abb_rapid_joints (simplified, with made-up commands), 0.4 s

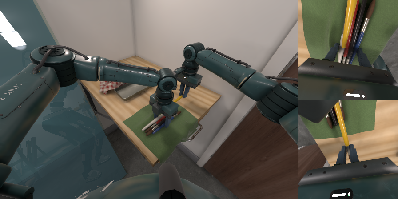R joints 83 14 -76 58 77 -97 -98, 586 -96 877, 0 0 -100, 63 77 0, 12. L joints 95 13 -105 91 95 -76 36, 442 3 833, 0 0 -100, -64 -76 0, 57. Torso joints 313. Base. Head 8 42. Camera 112 11 1248, 74 10 -67, 14 -99 0
T_ROB_R: MoveAbsJ [82.8,13.8,-76.1,58.2,77.4,-96.6,-97.8], v10, fine, tool0;
T_ROB_R: g_MoveTo 12.3;
T_ROB_L: MoveAbsJ [95.3,13.3,-105.1,91.1,95.2,-76.3,36.3], v10, fine, tool0;
T_ROB_L: g_MoveTo 56.8;
Set_torso [313.4];
Set_base [0.0,0.0,0.0];
Set_head [7.9,41.9];

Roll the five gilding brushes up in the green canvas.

T_ROB_R: MoveAbsJ [82.8,13.7,-76.1,58.1,77.4,-96.6,-97.9], v10, fine, tool0;
T_ROB_R: g_MoveTo 8.8;
T_ROB_L: MoveAbsJ [94.9,15.3,-105.2,89.7,95.1,-76.5,33.1], v60, fine, tool0;
